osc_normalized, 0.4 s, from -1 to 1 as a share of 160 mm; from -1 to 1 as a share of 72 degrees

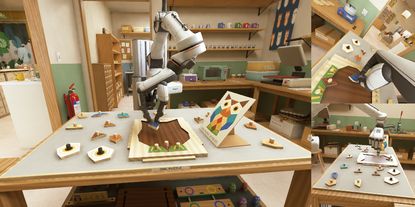R 640 -328 913, -2 0 -100, -54 -84 1, 0, tips 21 50 177, 23 80 178, 9 63 92, -14 60 82, -31 58 74. Base. Camera 1107 -564 1119, -85 45 -27, 48 88 -1

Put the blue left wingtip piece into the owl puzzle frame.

[0.159, -0.257, -0.072, -0.003, 0.005, 0.113, 0.99, 0.000, 0.000, 0.000, 0.000, 0.000, 0.000, 0.000, 0.000, 0.000, 0.000, 0.000, 0.000, 0.000, 0.000, 0.000, 0.000, 0.000, 0.000]
